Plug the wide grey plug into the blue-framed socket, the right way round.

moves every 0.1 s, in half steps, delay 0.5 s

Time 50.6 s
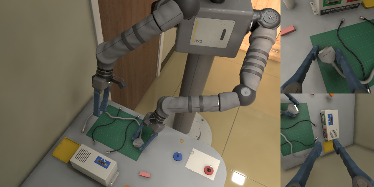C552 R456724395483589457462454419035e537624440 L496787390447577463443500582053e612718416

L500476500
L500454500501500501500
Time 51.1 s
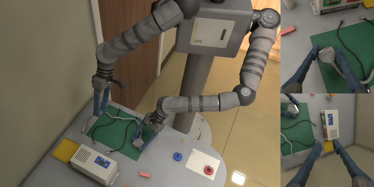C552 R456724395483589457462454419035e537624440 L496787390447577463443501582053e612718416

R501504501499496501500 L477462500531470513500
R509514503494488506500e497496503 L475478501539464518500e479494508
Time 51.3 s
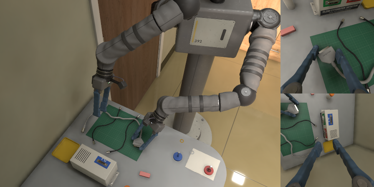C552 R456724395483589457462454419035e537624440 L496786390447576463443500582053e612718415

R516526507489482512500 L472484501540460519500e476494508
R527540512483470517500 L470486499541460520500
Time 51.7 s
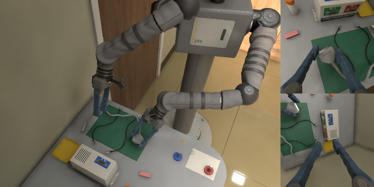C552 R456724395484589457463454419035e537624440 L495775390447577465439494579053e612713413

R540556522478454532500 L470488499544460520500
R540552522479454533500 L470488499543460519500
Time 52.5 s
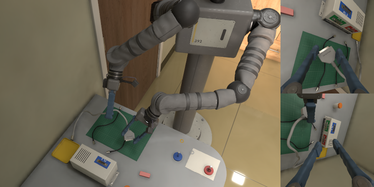C552 R466737399484576437504437423035e537631435 L485770390443580479419450531053e605716418

R534528519496464521500 L492494500513488507500
R524520512497476514500
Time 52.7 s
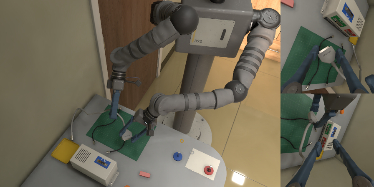C552 R469741401486572432521435427035e536635432 L483769390441579482419443515053e603716419

hold
hold
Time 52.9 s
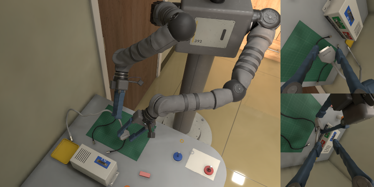C552 R473745403489568428538435434035e534640429 L480768390439578485422438499053e601716420

R501502501500498500500
hold
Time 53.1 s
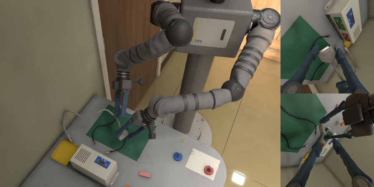C552 R477748405494566425554439442035e532646426 L479767390437576486425435488053e600718421

R500500500
hold
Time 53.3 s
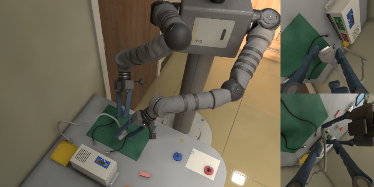C552 R479750406496565424560441446035e532648425 L478767390437576487425435485053e600718421

hold
hold
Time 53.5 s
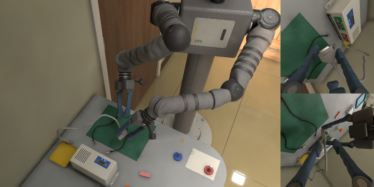C552 R480750407497565424562441447035e531648425 L478767390437576487425435485053e600718421

hold
hold
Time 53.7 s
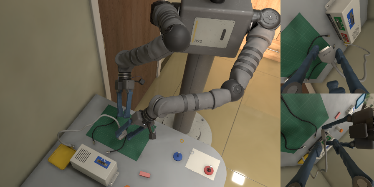C552 R480750407497565424562441448035e531648425 L478767390437576487425435485053e600718421

hold
hold
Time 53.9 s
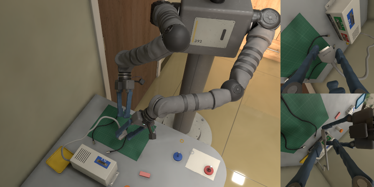C552 R480750407497565424562441448035e531648425 L478767390437576487425435485053e600718421

hold
hold
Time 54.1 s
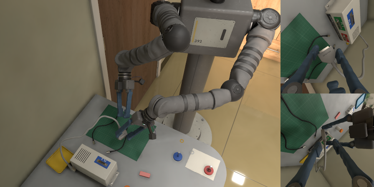C552 R480750407497565424562441448035e531648425 L479767390437576487425435485053e600718421

hold
hold
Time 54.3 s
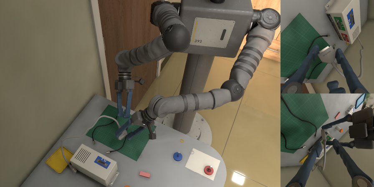C552 R480750407497565424562441448035e531648425 L479767390437576487425435485053e600718421

hold
hold
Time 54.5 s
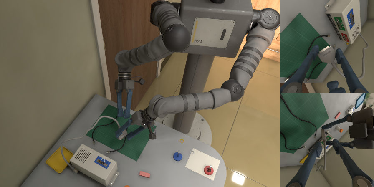C552 R480750407497565424562441448035e531648425 L478767390437576487425435485053e600718421

hold
hold
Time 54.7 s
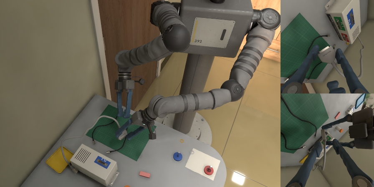C552 R480750407497565424562441448035e531648425 L478767390437576487425435485053e600718421

R500504497
R500510494
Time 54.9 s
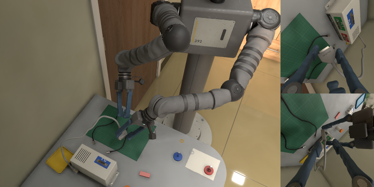C552 R480750407497565424562441448035e531648425 L478767390437576487425435485053e600718421

R501528484500500503500
R499542475500500506500
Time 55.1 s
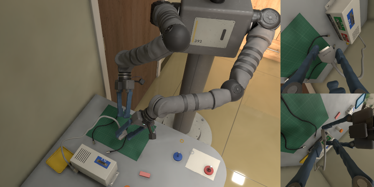C552 R480750407497565424562441448035e531648425 L478767390437576487425435485053e600718421

R499554463
R498558459500500506500
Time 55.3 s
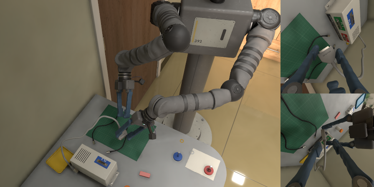C552 R480750407497565424562441448035e531648425 L478767390437576487425435485053e600718421

R498554456
R498546456
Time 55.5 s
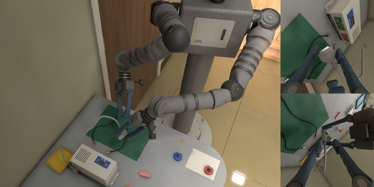C552 R480751406497565424562441448035e531649425 L478767390437576487425435485053e600718421

R499538460
R501530467e504520496
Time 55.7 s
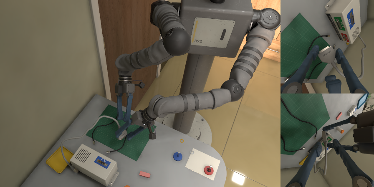C552 R480755404496565424563442448035e532652424 L479767390437576487425435485053e600718421

R500518477
R498510487
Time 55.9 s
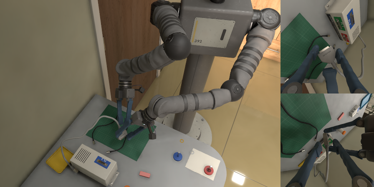C552 R479760400496565424564443448035e532656422 L478767390437576487425435485053e600718421

hold
hold
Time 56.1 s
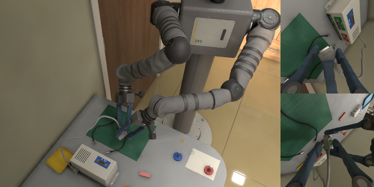C552 R479765395496565424564443448035e534661421 L478767390437576487425435485053e600718421

hold
R500500500500500500465
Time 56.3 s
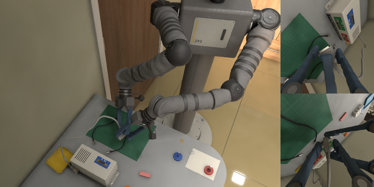C552 R479767393495565424564443448035e534663421 L478767390437576487425435485053e600718421

hold
hold
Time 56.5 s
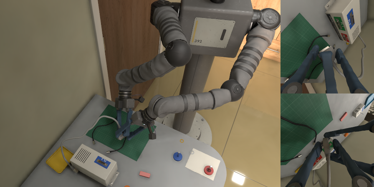C552 R479767392495565424564443448035e534663421 L478767390437576487425435485053e600718421

hold
hold
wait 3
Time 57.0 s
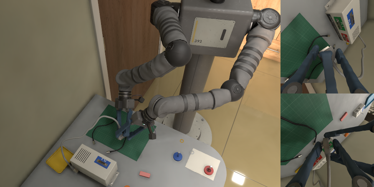C552 R479767392495565424564444448035e534663421 L478767390437576487425435485053e600718421

hold
hold
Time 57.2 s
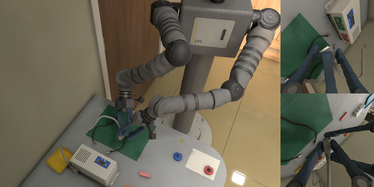C552 R479767393495565424564444448014e534663421 L479767390437576487425435485053e600718421

L497500500500500500519
hold
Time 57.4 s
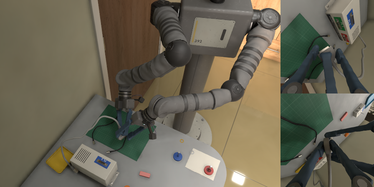C552 R479767393495565424564444448014e534663421 L479767390437576487425435485053e600718421

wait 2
L500502500
hold
L503500500
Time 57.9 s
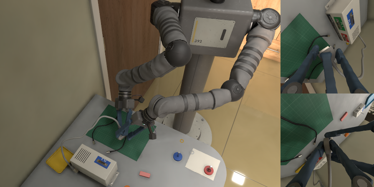C552 R479767393495565424564444448014e534663421 L479767390437576487425435485053e600718421

L503496500
L511486503
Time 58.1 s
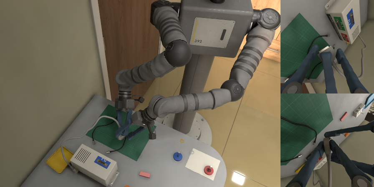C552 R479767392495565424564443448014e534663421 L478767390437576487425435485072e600718421

L524472504
L544458509
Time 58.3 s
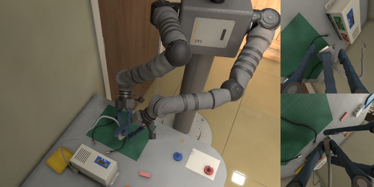C552 R479767392495565424564443448014e534663421 L478767390437576487425435485072e600718421

L564452511
R500498500500502500500 L582464512500498500500
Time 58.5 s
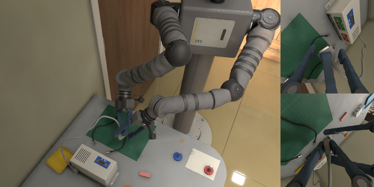C552 R479767392495565424564443448014e534663421 L479767390437576487425435485072e600718421

R499498499 L598492511500494500500
R490496490504508498500 L596516509500492500500
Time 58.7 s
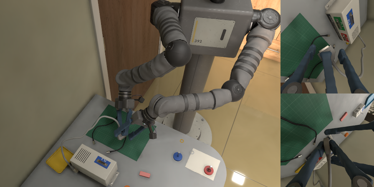C552 R479767392495565424564443448014e534663421 L479766390437576487425435485072e601718421

R478492479510516493500 L586530508
R464486463518526487500 L562528504500496500500
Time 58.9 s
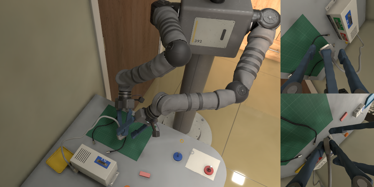C552 R479767392495565424564443448014e534663421 L483762391437576486425435485072e604717418

R451478450526536481500 L538520503
R444474440532542481500 L517510502501498499500
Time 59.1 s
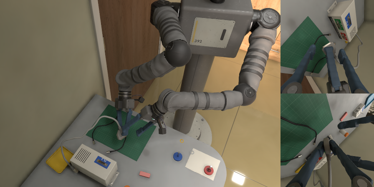C552 R479767392495565424564443448014e534663421 L490759392437576486426435485072e612717415

R441472438535546481500
R442472439538546484500
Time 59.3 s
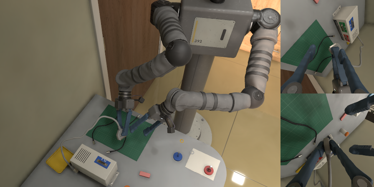C552 R478767392494566425562443446014e534663421 L499760392437576484426435483072e620719413

R448474442538546486500
R454474444537544491500
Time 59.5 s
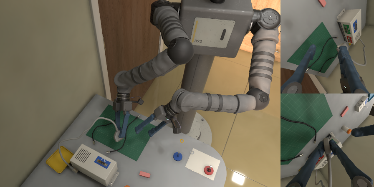C552 R475766388492570429555443438014e536661422 L504762393437576483427435482072e627721412

R461476448534544496500
R464478451533542501500
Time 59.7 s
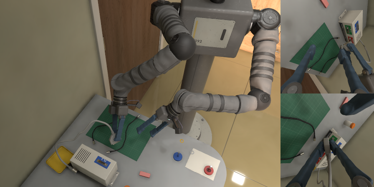C552 R470764383489577437542446427014e537656423 L505763393437576483426435482072e629722413

R472482454534544505500
R478484457536548509500
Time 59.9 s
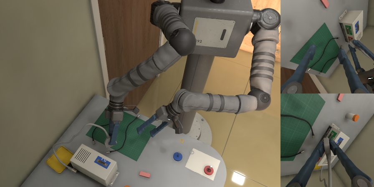C552 R464761377485586450526455415014e535650425 L505763393437576483426435481072e629722412

R486484459536550512500
R494486463534552516500
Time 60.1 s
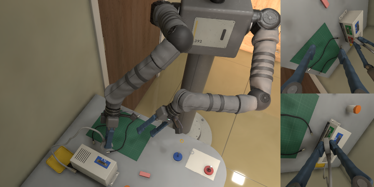C552 R461759372482591462513464408014e533649425 L505763393437576483426435481072e629722412

R499488466532552519500
R505494469529552522500
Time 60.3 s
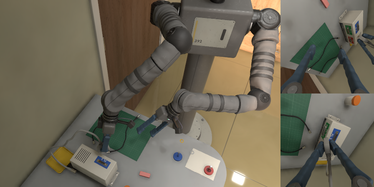C552 R459758369479593470505470405014e533651424 L505763393438576483426435481072e628722412

R505504474522544521500
R504518482514534517500
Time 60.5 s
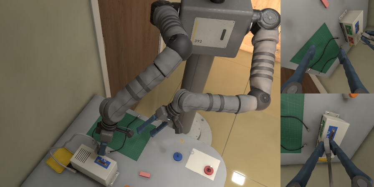C552 R457757365474595483493481402014e534657422 L505763393438576483426435481072e628722412

R503528489509520511500
R501532493
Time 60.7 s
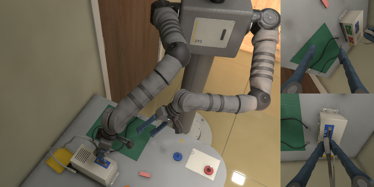C552 R457755362469595498479491403014e533665420 L505763393438576483426435481072e628722412

R500526497501504501500
R501516499
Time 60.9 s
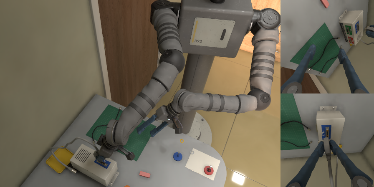C552 R457755359463592514462498407014e525676419 L505763393438576483426435481072e628722412

hold
hold
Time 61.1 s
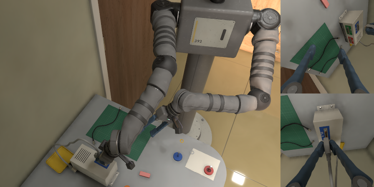C552 R457757358461590518456499410014e522679419 L505763393438576483426435481072e628722412

hold
R500500500
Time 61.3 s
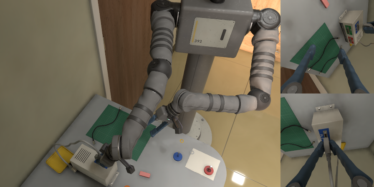C552 R457759358460589521454500411014e518684419 L505763393438576483426435481072e628722412

hold
hold
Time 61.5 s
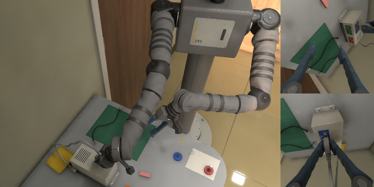C552 R457761358460589521454500411014e516686419 L505763393437576483426435481072e628722412

R500504503499500499500
R500508506497502497500
R500510506
R500510503
R500510500
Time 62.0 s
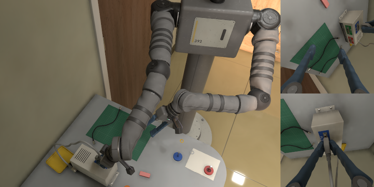C552 R457761357460589521454500411014e516686419 L505763393437576483426435481072e628722412

R500510500
R500512500
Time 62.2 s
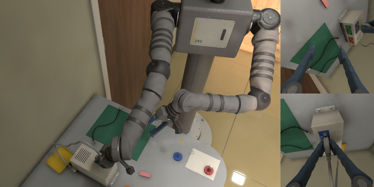C552 R457761358461590520454500411014e517686419 L505763393437576483426435481072e628722412

R499514501
R500518503
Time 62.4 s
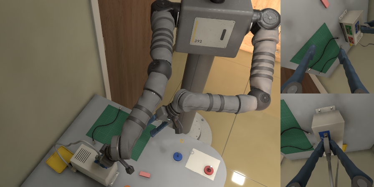C552 R457762358462590520453499412014e518685419 L505763393437576483426435481072e628722412

R502524507501500499500
R503530508503500497500
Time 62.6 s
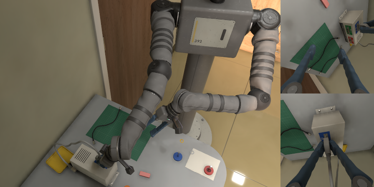C552 R457763358462590520453499412014e518686419 L505763393437576483426435481072e628722412

R503534511
R505538513504500496500
